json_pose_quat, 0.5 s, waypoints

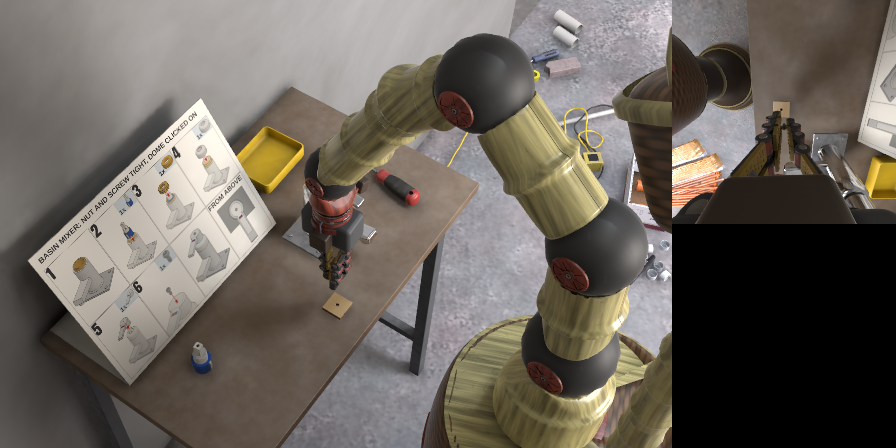R 415 -193 114, -1 0 -100, 96 -28 0, 7. Base. Camera 171 661 1493, 16 -56 -81, -96 -27 0
{"arm": {"position": [0.415, -0.193, 0.114], "rotation": [0.000, 0.799, 0.602, -0.004], "gripper": 0.007}, "base": [0.000, 0.000, 0.000]}

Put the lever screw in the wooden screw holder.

{"arm": {"position": [0.411, -0.186, 0.045], "rotation": [0.000, 0.841, 0.540, 0.002], "gripper": 0.005}, "base": [0.000, -0.001, 0.000]}
